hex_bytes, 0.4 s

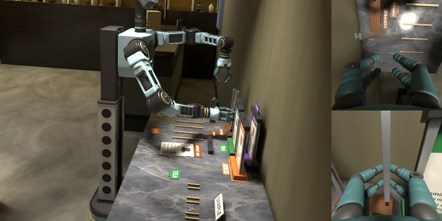R 403 644 1775, 100 5 6, 6 0 -100, 6, tips 19 -11 129, 19 11 130, -19 11 130, -19 -11 130. L 364 504 1991, 1 100 0, -100 1 7, 25, tips 19 21 131, 19 -21 131, -19 -21 131, -19 21 131. Base. Camera 782, 2 34 94, 100 -5 0

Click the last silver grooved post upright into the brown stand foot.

7BE7F581E6FF84680CFFF8008008008008008008008008008008008007FC7FF801800800800C4B800800800800800800800800800800800800800800800
